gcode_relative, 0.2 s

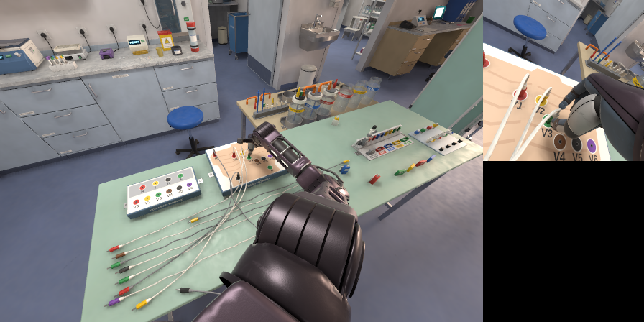R 375 -558 930, 11 9 -99, 59 -81 0, 9, tips 13 24 104, 13 55 104, 6 37 62, -8 33 54, -18 32 49. Base. Head -56 48. Camera 93 -70 1481, 37 -56 -74, -83 -55 0

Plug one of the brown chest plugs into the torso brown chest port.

G91 G1 X-2.3 Y-1.2 Z6.7 A0.0 B0.0 C0.0 S8.6
M100 (thumb) 0.0 0.2 1.0
M100 (ring) 0.0 0.8 1.0
M100 (little) -0.7 1.1 1.3
